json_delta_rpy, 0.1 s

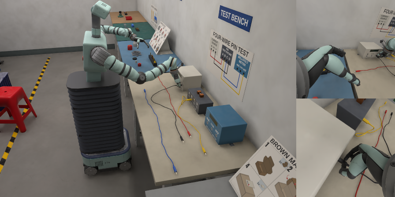R 635 -164 862, 27 40 -88, -1 -91 -42, 6, tips 13 26 90, 15 50 93, 5 38 52. L 422 248 1053, 12 -78 -61, -99 -15 0, 81, tips 13 10 103, 18 -89 104, 3 -90 105. Base. Camera 109 -1675 1709, 15 84 -52, 98 -19 -1

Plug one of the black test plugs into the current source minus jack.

{"right": {"position": {"x": -6.4, "y": 6.1, "z": 4.6}, "rotation": {"roll": -0.5, "pitch": -0.5, "yaw": 3.7}, "grip": 0.14, "thumb": {"thumb_x": 0.0, "thumb_y": -3.5, "thumb_z": 0.0}, "index": {"index_x": -1.2, "index_y": 5.5, "index_z": -0.6}, "middle": {"middle_x": 0.0, "middle_y": -1.3, "middle_z": 1.4}}}
